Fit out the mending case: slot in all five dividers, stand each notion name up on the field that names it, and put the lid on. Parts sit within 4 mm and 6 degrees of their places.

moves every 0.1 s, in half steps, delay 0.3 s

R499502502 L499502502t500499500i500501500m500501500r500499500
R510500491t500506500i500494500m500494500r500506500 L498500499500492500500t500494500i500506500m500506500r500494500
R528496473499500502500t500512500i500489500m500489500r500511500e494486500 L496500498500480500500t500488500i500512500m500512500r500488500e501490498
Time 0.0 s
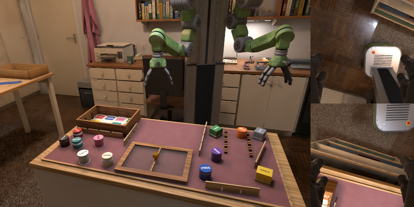C523 R503597544500600500600500503126t518426647i518574647m482574647r482426647e549562600 L663597527500600500400500497126t518574647i518426647m482426647r482574647e642557598

R548490451t500511500i500489500m500489500r500511500 L493496495500466500500t500489500i500512500m500512500r500488500
R567484432498500504500t500509499i500490499m500490499r500510499 L490494492500454500500t500491500i500511500m500511500r500489500
R578482420500500504500t500506500i500489500m500489500r500511500 L489494489500446500500t500494500i500511500m500511500r500489500
R583480413500498504500t500505500i500489500m500489500r500511500 L489492489500440500500t500495500i500511500m500511500r500489500
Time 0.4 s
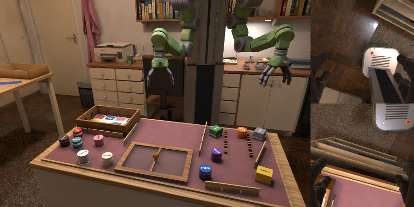C523 R507596540499600500600501503114t518435647i518565647m482565647r482435647e548561600 L662597527500600500401500487114t518565647i518435647m482435647r482565647e642557598

R587480410498498504500t500505500i500488500m500488500r500512500 L489490489500438500500t500495500i500511500m500511500r500489500
R587478410497500503500t500507500i500489500m500489500r500511500 L487490490500438500500t500493500i500511500m500511500r500489500
R586478412497500503500t500508500i500489500m500489500r500511500 L487492490500438500500t500492500i500511500m500511500r500489500
R586476412498498504500t500508500i500488500m500488500r500512500 L489492491500438500500t500491500i500512500m500512500r500488500
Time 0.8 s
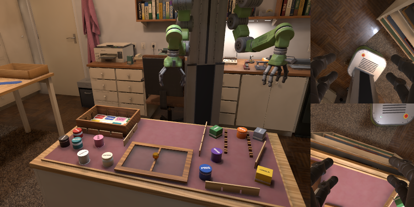C523 R521592525496600501600504504095t518443647i518554647m482554647r482446647e544559593 L660595525500600500411500454094t518557647i518447647m482447647r482553647e643557596

R586476412498498504500t500509500i500488500m500488500r500512500 L489492491500440500500t500491500i500512500m500512500r500488500
R587476410498500504500t500509500i500488500m500488500r500512500 L487490490498440499500t500491500i500512500m500512500r500488500
R583478413497500503500t500509500i500488500m500488500r500512500 L487490490500438500500t500492500i500512500m500512500r500488500
R576480421497500503500t500511500i500488500m500488500r500512500 L489492491500438500500t500489500i500513500m500513500r500487500
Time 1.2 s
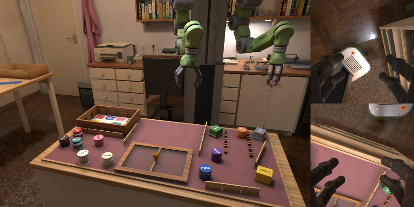C523 R542587503491600501600509504069t518453647i518538647m482538647r482462647e544554577 L657592522500600500446500416069t518546647i518462647m482462647r482538647e644558593

R561484434t500512500i500487500m500487500r500513500 L489492491500438500500t500488500i500513500m500513500r500487500
R546486452497498501500t500512500i500493500m500493500r500507500 L487490490499438502500t500488500i500506500m500506500r500494500
R526492474t500512500i500494500m500494500r500506500 L486490492499438502500t500487500i500506500m500506500r500494500
R508498490t500513500i500496500m500496500r500504500 L486490492498438499500t500490499i500502499m500502499r500498499
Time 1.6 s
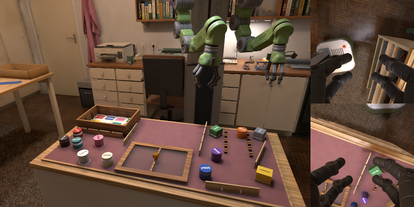C523 R559582486488599500599512504043t518466647i518524647m482524647r482476647e551548559 L655590519501600500488500401042t518534647i518477647m482477647r482523647e644556591

Rt500505498i500491497m500491497r500509497 L486490492500438500500t500490497i500517494m500517494r500483494
Rt500515494i500475489m500475489r500525489 L487490490500438500500t500497500i500502500m500502500r500498500
Rt500502499i500497499m500497499r500503499 L487492490500438500500t500495499i500507498m500507498r500493498
R499502502t500511497i500488495m500488495r500512495 L487492490500438500500t500483493i500519490m500519490r500481490
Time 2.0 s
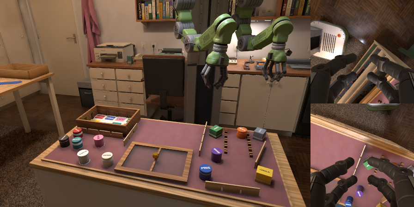C523 R564581480488599499599513505019t518481647i518516647m482516647r482484647e554546551 L652587517500600500534500406020t518519647i518484646m482484646r482516646e644554589

Rt500496503i500513505m500509503r500491503 L487490488500438500500t500498500i500500499m500500499r500500499
Rm500509503r500491503 L489490491500438500500t500505503i500490504m500491504r500509504
L489490491500438500500i500488505
L487490490498438499500
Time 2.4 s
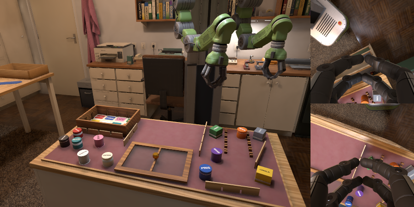C523 R564581480488599499599512505000t518490644i518503642m482506643r482494643e554546551 L649585515500600500572500430000t518509643i518497642m482494643r482506643e644551587

L487492490498440499500t500501500
L488492493500444500500m500499500r500501500
L490494494500456500500
L493496495499468502500
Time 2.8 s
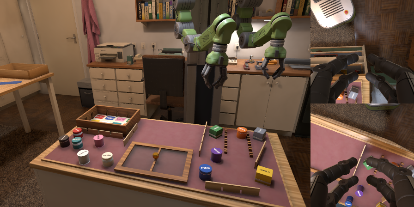C523 R564581480488599499599512505014t518485646i518515646m482515646r482485646e554546552 L647582512500600500595500469014t518515647i518485646m482485647r482515647e643549584

L496498498499480502500
hold
hold
hold
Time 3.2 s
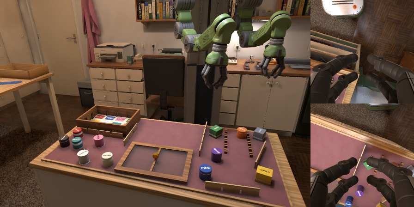C523 R564581480488599499599512505015t518484646i518515646m482515646r482485646e554546552 L645581510500600500600500499015t518516647i518485647m482485647r482515647e643547582

hold
hold
R499504502 L498504504
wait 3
B502498498
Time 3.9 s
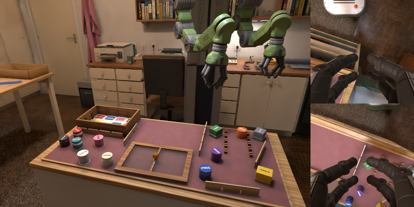C523 R564581480488599499599512505015t518484646i518515646m482515646r482485646e554546552 L645581510500600500600500500015t518516647i518485647m482485647r482515647e643547582

B509492492
B518483484
R493506497 B527474475
B534467468
B540461463
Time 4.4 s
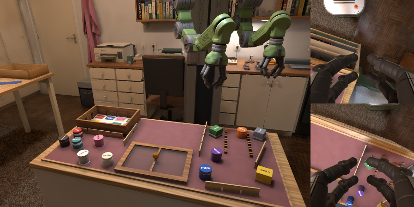C523 R562580480487599499599513504015t518484646i518515646m482515646r482485646e553546551 L643581510499600500600501499015t518516647i518485647m482485647r482515647e642547581

B544457459
B547454456
R502500505500500500500 B548453455
B546454456
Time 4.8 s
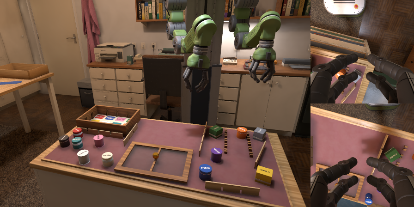C523 R537581469488599500599512495015t518484646i518515646m482515646r482485646e534546541 L620581491500600500600500491015t518516647i518485647m482485647r482515647e625547563

R500500504 B543457458
B540461462
L502502505 B535467468
B527474474
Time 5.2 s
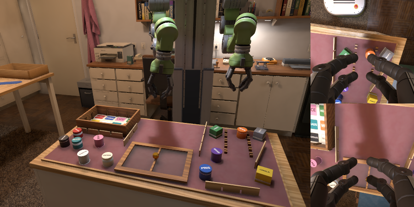C523 R498581457488599502598512482015t518484646i518515646m482515646r482485646e505546529 L584581468500600500597500478015t518516647i518485647m482485647r482515647e599547539

B519482482
B510490490
hold
hold
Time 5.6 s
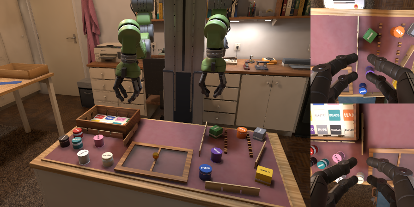C523 R467581452489599503596512473015t518484646i518515646m482515646r482485646e483546523 L554581454500600500595500468015t518516647i518485647m482485647r482515647e577547524

hold
hold
hold
hold
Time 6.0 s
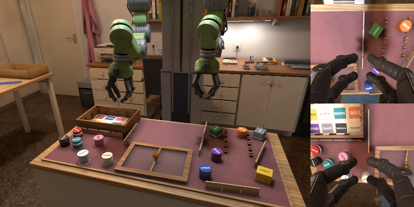C523 R463581452488599503595512471015t518484646i518515646m482515646r482485646e479546523 L550581453500600500594500466015t518516647i518485647m482485647r482515647e573547522

hold
hold
hold
hold
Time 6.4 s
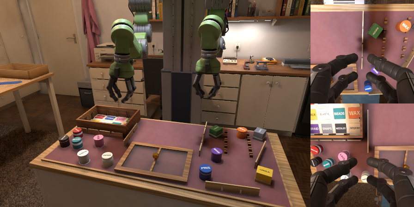C523 R463581452488599504595512471015t518484646i518515646m482515646r482485646e479546522 L550581453500600500594500466015t518516647i518485647m482485647r482515647e573547521

hold
R500510500e500502496 L500510500e500502496
R498524499e499514497 L498522499e499514497
R497538501e499528497 L497536501e499528497
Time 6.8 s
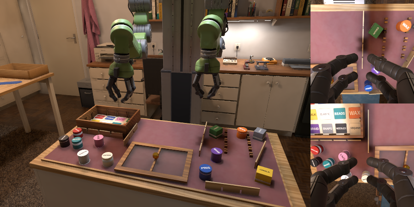C523 R463581452488599503595512471015t518484646i518515646m482515646r482485646e479546522 L550581453500600500594500466015t518516647i518485647m482485647r482515647e573547521

R499546502e499540497 L499546502e499540497
R501556503e499548497 L501556503e500548500
R501554503e499546497 L501556503e501546498
R501550503e499544497 L501552503e499544497
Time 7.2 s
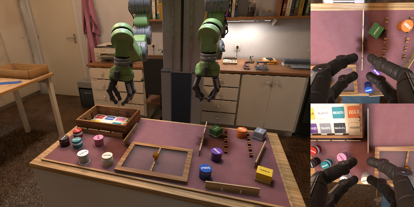C523 R463585452488599503595512471015t518484646i518515646m482515646r482485646e479550522 L550585453500600500594500466015t518516647i518485647m482485647r482515647e573551521

R499550502e499542497 L499548502e499542497
R499548502e499540497 L499546502e499540497
R499546502e499538497 L499546502e499538497
R501544503e500538496 L499546502e499538497
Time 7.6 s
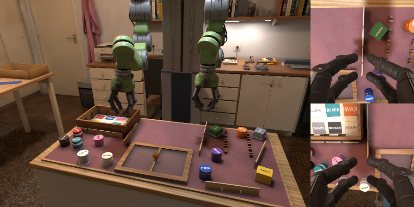C523 R463596452488599503595512471015t518484646i518515646m482515646r482485646e479561522 L550596453500600500594500466015t518516647i518485647m482485647r482515647e573562521

R501546503e500540496 L501546503e499540497
R500546500e500540496 L501546503e499540497
R500542500e500534496 L499542502e499534497
R499534502e500528496 L499532502e502526496
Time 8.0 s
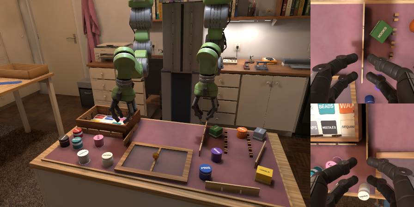C523 R463606452488599504595512471015t518484646i518515646m482515646r482485646e479571522 L550606453500600500594500466015t518516647i518485647m482485647r482515647e573572521

R499520502e500516496 L499520502e500514496
L501508503
Re500496496 Le498496499
R501502503
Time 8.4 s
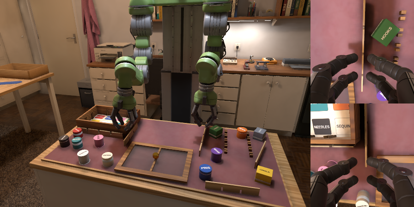C523 R463614452488599504595512471015t518484646i518515646m482515646r482485646e479579522 L550614453500600500594500466015t518516647i518485647m482485647r482515647e573580521

hold
hold
R501524503
R503544503
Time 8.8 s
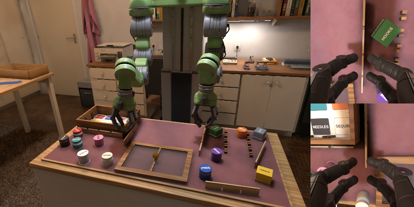C523 R463615452488599503595512471015t518484646i518515646m482515646r482485646e479580522 L550615453500600500594500466015t518516647i518485647m482485647r482515647e573581521

R505554504
R505552504
R503546503
R501538503t500502500i500498500m500498500r500502500
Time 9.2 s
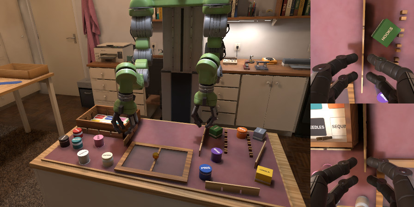C523 R464620452488599504595512471015t518484646i518515646m482515646r482485646e479584522 L550615453500600500594500466015t518516647i518485647m482485647r482515647e573581521

R501526503t500505500i500496500m500495500r500504500
R500514500i500496500r500505500
R500504500t500505500i500495500m500495500r500505500
Rt500505500i500495500m500495500r500505500
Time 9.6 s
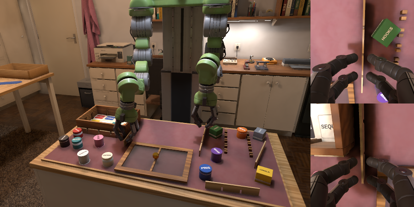C523 R464629453488599504595512471013t518485646i518515646m482515646r482485646e479589524 L550615453500600500594500466015t518516647i518485647m482485647r482515647e573581521

Rt500505500i500495500m500495500r500505500
Rt500502500i500498500m500495500r500505500
Rt500503499i500495498m500495498r500504498
Rt500508496i500487494m500487494r500512494
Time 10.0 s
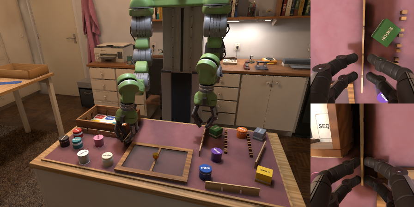C523 R464630452488599503595512471002t518492647i518510647m482509647r482491647e479590524 L550615453500600500594500466015t518516647i518485647m482485647r482515647e573581521

R499498502t500514493i500480489m500480489r500519489
R499486502t500515492i500479488m500479488r500521488
R504462502t500514493i500480489m500480489r500520489
R513442501
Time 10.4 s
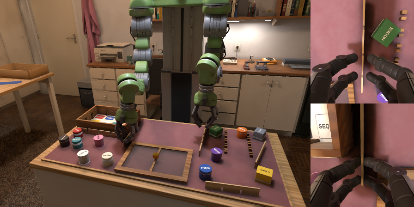C523 R464630453488599504595512471000t518493647i518508646m482508647r482492646e479590524 L550615453500600500594500466015t518516647i518485647m482485647r482515647e573581521

R539430499500500496500i500480490
R569428496499500493500
R597450494497500490500
R618482497497500490500
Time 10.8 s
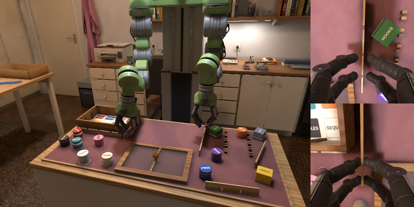C523 R466621452489599503595512471000t518493646i518508646m482507646r482493646e479586523 L550615453500600500594500466015t518516647i518485647m482485647r482515647e573581521

R623506494497500490500
R622520494497500490500
R608540495499500493500
R593554495
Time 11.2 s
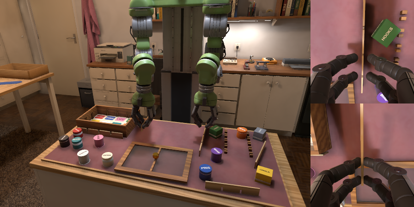C523 R488612451495600501596505471000t518493646i518508646m482507646r482493646e485577523 L550615453500600500594500466015t518516647i518485647m482485647r482515647e573581521

R568552498
R546538499
R522522500
R506508500
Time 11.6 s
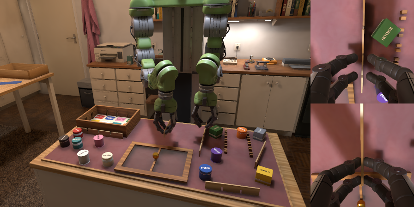C523 R510620450498600501596502471000t518493646i518508646m482507646r482493646e493583520 L550615453500600500594500466015t518516647i518485647m482485647r482515647e573581521

hold
hold
hold
hold
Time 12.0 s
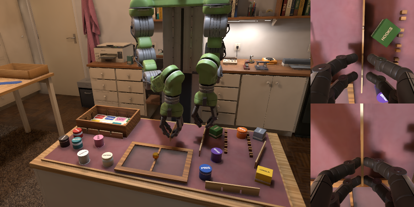C523 R514624450498600501596502471000t518493646i518508646m482507646r482493646e496586520 L550615453500600500594500466015t518516647i518485647m482485647r482515647e573581521

R497514501499500497500
R497524503499498497500
R497524503
R499522502
R499520502
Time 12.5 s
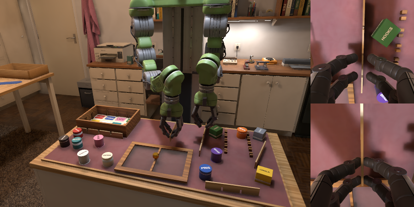C523 R514625450499600500596501471000t518493646i518508646m482507646r482493646e496587520 L550615453500600500594500466015t518516647i518485647m482485647r482515647e573581521

R499518502
hold
hold
R499504502
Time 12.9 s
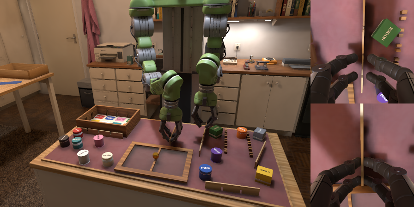C523 R514629450500600500596500472000t518493646i518508646m482507646r482493646e495589521 L550615453500600500594500466015t518516647i518485647m482485647r482515647e573581521

hold
Rt500510495i500485493m500485492r500515493
Rt500504498i500495498m500495498r500505498
Rt500499500i500501500m500501500r500499500
Rt500499500i500501500m500501500r500499500
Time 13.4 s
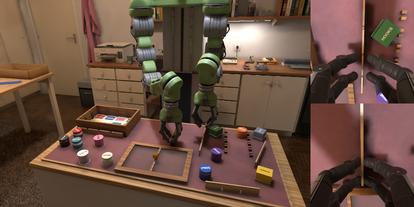C523 R514630450500600500596500472000t518493646i518508646m482507646r482493646e495589521 L550615453500600500594500466015t518516647i518485647m482485647r482515647e573581521

Rt500498500i500501500m500501500r500498500
Rt500498500i500502500m500502500r500498500
Rt500495500i500505500m500505500r500495500
Rt500495500
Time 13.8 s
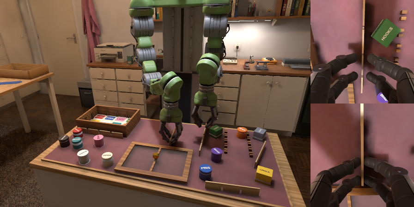C523 R514630450500600500596500472002t518492646i518510646m482509647r482491646e495589521 L550615453500600500594500466015t518516647i518485647m482485647r482515647e573581521

Ri500503500
hold
R499500502
R499494502
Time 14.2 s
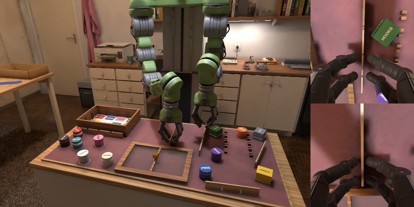C523 R514631450500600500596500472012t518486646i518514646m482513647r482487646e495589522 L550615453500600500594500466015t518516647i518485647m482485647r482515647e573581521

R499484502
R496462505
R489442511t500497500i500503500m500503500r500497500
R467436528t500495500i500505500m500505500r500495500
R444442546t500496500i500504500
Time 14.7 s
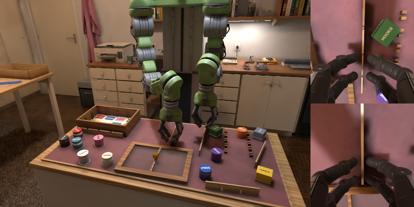C523 R514629450500600500596500472013t518486646i518514646m482514647r482486646e495589521 L550615453500600500594500466015t518516647i518485647m482485647r482515647e573581521

R421462565
R404484577502502501500
R396500585
R396504585502502501500
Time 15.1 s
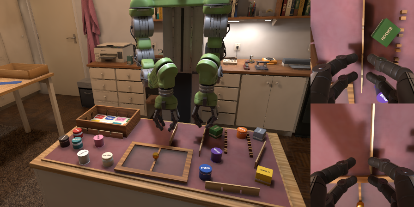C523 R508616455500600500596500472021t518481646i518518646m482518647r482482646e492583526 L550615453500600500594501466015t518516647i518485647m482485647r482515647e573581521

R399506582502502501500
R406506576502502501500
R422504563
R444504548
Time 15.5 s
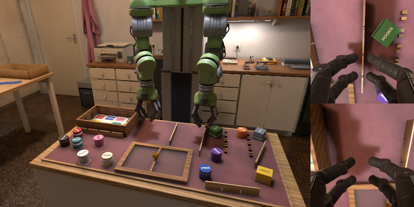C523 R487613472501600499596499471022t518481646i518519646m482519647r482481646e484580544 L550615453500600500594500466015t518516647i518485647m482485647r482515647e573581521

R467506528
R487504512
hold
hold
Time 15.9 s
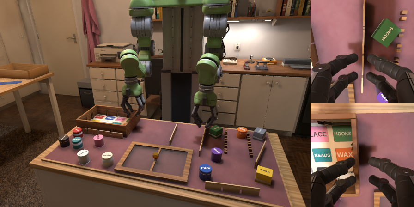C523 R470614485501600500595499470022t518481646i518519646m482519647r482481646e482580556 L550615453500600500594500466015t518516647i518485647m482485647r482515647e573581521

R502522501
R504540502499502502500e500516504
R502542501e501510507
R502536501e501504507
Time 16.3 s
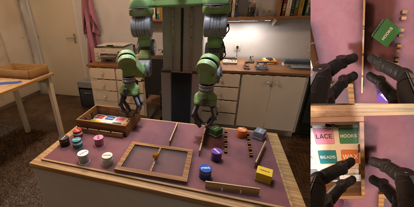C523 R469614486500600500595500470022t518481646i518519646m482519647r482481646e482580557 L550615453500600500594500466015t518516647i518485647m482485647r482515647e573581521

R501522503e501502503
hold
hold
Rt500502500i500497500m500497500r500502500
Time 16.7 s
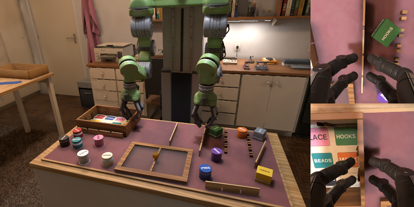C523 R469621486500600500595500469022t518481646i518519646m482519647r482481646e482583558 L550615453500600500594500466015t518516647i518485647m482485647r482515647e573581521

Rt500505500i500495500m500495500r500504500
Rm500495500r500504500
Rt500505500i500495500m500495500r500504500
Rt500505500i500495500m500495500r500504500
Rt500505500i500495500m500495500r500504500
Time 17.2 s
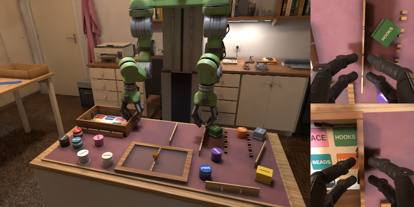C523 R469622486500600500595500469018t518483646i518517647m482517647r482482646e482583559 L550615453500600500594500466015t518516647i518485647m482485647r482515647e573581521

Rt500499500i500495500m500495500r500505500
Rt500499500i500499500m500499500r500505500
Rt500501499i500498499m500498499r500501500
Rt500509497i500490495m500489495r500509496
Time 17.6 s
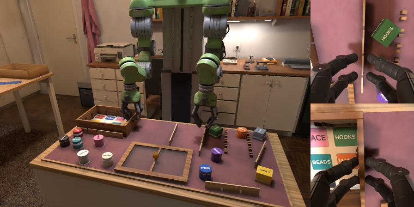C523 R469622486500600500595500469007t518489647i518511647m482512647r482487646e482583559 L550615453500600500594500466015t518516647i518485647m482485647r482515647e573581521

Rt500515494i500481491m500480491r500518491
Rt500518492i500475487m500474487r500524487
R502502501m500475487
R514502497
R526502494e502488494
